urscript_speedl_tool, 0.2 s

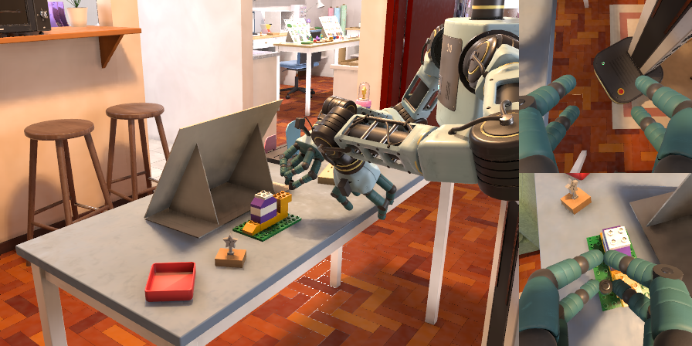R 70 430 1198, -60 66 -45, -60 0 80, 0, tips 19 -10 128, 19 6 126, -19 14 130, -19 -14 130. L 218 402 968, 39 79 47, 77 0 -64, 58, tips 19 37 131, 19 -37 131, -19 -37 131, -19 37 131. Base. Camera 1353, 0 33 94, 100 1 0

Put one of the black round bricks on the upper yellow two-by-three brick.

speedl(in_tool([0.004, 0.125, -0.031, -0.04, 0.00, 0.05]), a=5) # right
rq_move(228) # right
set_thumb([0.000, 0.003, -0.001]) # right
set_index([0.000, -0.006, -0.001]) # right
set_middle([0.000, -0.004, 0.003]) # right
set_ring([0.000, 0.004, -0.003]) # right
speedl(in_tool([0.002, -0.001, 0.000, 0.00, 0.00, 0.00]), a=5) # left
rq_move(122) # left
set_thumb([0.000, 0.000, 0.000]) # left
set_index([0.000, 0.000, 0.000]) # left
set_middle([0.000, 0.000, 0.000]) # left
set_ring([0.000, 0.000, 0.000]) # left
set_base([0.000, 0.000, 0.00])
